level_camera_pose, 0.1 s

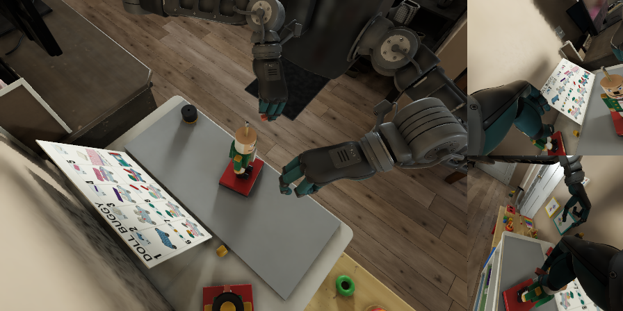R 97 545 415, -7 99 -11, 22 -9 -97, 1, tips 15 36 124, 16 59 125, 7 45 63, -10 43 56. L 130 477 193, -28 95 -14, 95 30 11, 27, tips 15 -26 124, 24 -68 126, 6 -68 125, -10 -40 66. Base. Camera 817, 1 88 48, 100 -2 0
R524636354493599489522491403001t500500500i500500500m500500500r500500500 L532619298472595486595530511027t500500500i500500500m500500500r500500500 B500500500

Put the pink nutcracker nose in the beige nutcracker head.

R526638349488599496507497400000t501506498i501494498m500500501r500499501 L532619298472595486595530511028
